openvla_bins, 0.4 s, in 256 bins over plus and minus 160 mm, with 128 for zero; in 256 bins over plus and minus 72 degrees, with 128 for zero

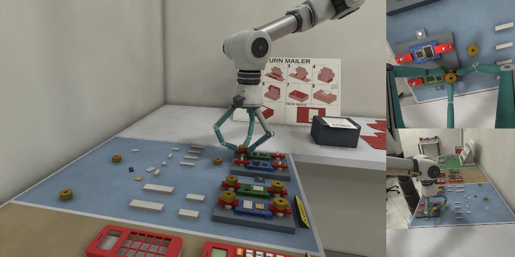R 138 78 717, -1 96 29, -55 -25 80, 30, tips 0 -22 168, 19 11 168, -18 11 167. Base. Camera 298, 2 -95 -30

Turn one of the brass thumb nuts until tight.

128 127 128 129 59 107 32 128 132 128 125 126 128 131 127 128 128 128 128
